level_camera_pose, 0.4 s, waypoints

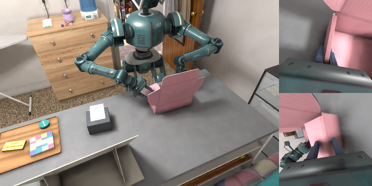R 39 719 791, 74 67 1, -65 73 -23, 43. L 257 781 864, 16 88 -46, -94 0 -33, 12. Base. Camera 805, -2 66 75, 100 3 0
R510680448574567501435573477043 L564695466516588454406500467012 B500500500

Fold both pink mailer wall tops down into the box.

R510682448560576476421554473036 L564697466517587453406500467012
